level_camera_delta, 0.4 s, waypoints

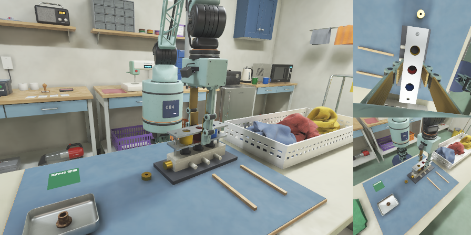R 82 232 598, 0 100 0, -56 0 83, 51. Base. Camera 354, 1 29 96, 100 -3 0

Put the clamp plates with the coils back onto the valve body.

R500507501500500500490 B500500500
